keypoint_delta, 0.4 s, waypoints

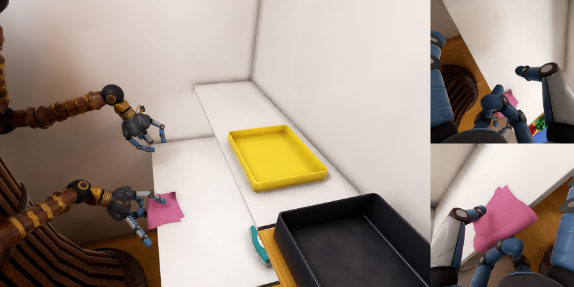R -235 806 626, 77 61 21, -59 80 -15, 52, tips 0 -62 186, 153 0 150, 0 10 179, 26 0 114. L -259 660 860, 43 90 4, 69 -36 63, 42, tips 0 52 179, 139 0 161, 0 -9 179, 26 0 113. Camera 1615, 2 59 81, 100 -3 0

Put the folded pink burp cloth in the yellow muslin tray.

R500500500490514497510486503t500519501i500500500m500500500r500500500 L500500500503498503497502497t500500500i500500499m500500500r499500500
